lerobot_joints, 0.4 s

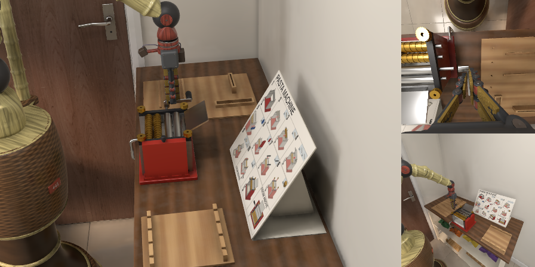R joints -29 7 33 88 0 52 0, 518 273 127, 0 0 -100, -49 87 0, 5. Torso joints 147. Base. Camera 1322 -1214 1026, -37 77 -52, 91 41 -5
{"j1.pos": -29.0, "j2.pos": 6.6, "j3.pos": 32.8, "j4.pos": 88.1, "j5.pos": 0.3, "j6.pos": 52.1, "j7.pos": -0.2, "grip.pos": 3, "t1.pos": 147.0, "forward.pos": 0.0, "left.pos": 0.0, "turn_left.pos": 0.0}

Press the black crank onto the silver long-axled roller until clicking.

{"j1.pos": -28.8, "j2.pos": 6.5, "j3.pos": 32.9, "j4.pos": 88.3, "j5.pos": -0.4, "j6.pos": 52.0, "j7.pos": 1.0, "grip.pos": 0, "t1.pos": 147.0, "forward.pos": 0.0, "left.pos": 0.0, "turn_left.pos": 0.0}
